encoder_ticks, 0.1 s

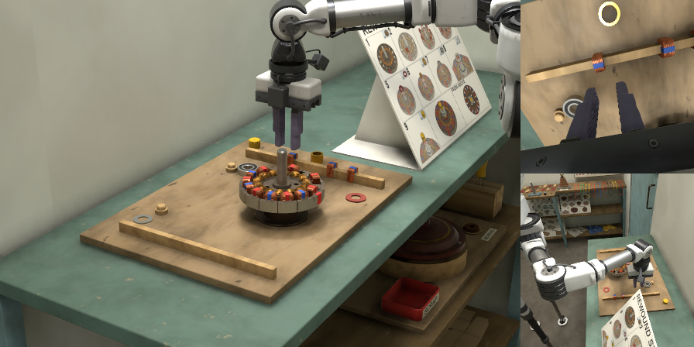R joints 69 98 -95 102 -83 84 -57, 722 -156 79, 0 0 -100, -100 0 0, 22. Torso joints 608. Base. Camera -21 1125 656, 49 -78 -40, -85 -53 0
2831,3167,970,3212,1106,3000,1398,22,608,0,0,2048

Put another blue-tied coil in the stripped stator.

2842,3157,958,3187,1095,2993,1362,22,608,0,0,2048
